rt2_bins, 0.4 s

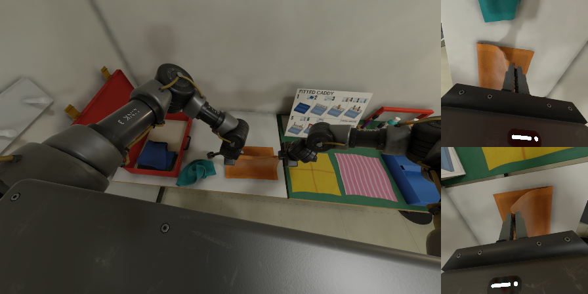R 523 -230 952, 36 5 -93, -92 -13 -36, 6. L 485 34 952, 36 5 -93, 92 12 37, 4. Base. Head 10 58. Camera 118 11 1619, 52 9 -85, 17 -98 0

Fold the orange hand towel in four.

0 154 130 104 126 145 128 237 155 130 104 126 145 128 250 128 128 128 128 128
